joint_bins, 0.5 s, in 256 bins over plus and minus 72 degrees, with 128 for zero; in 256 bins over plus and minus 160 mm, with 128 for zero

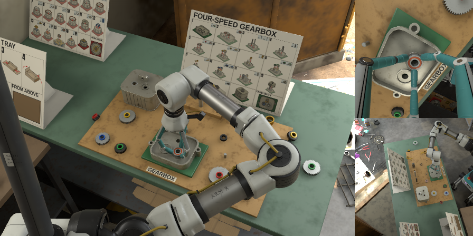R joints 138 68 -111 113 -77 93 69, 501 -281 52, -1 1 -100, -90 43 1, 30, tips 0 -19 199, 19 12 199, -19 12 199. Torso joints 140. Base. Camera -278 -378 1157, 64 7 -77, 3 -100 -7

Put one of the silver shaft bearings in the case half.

129 126 130 125 130 130 127 57 128 120 129 136 132 129 120 133 129 128 128 128 128
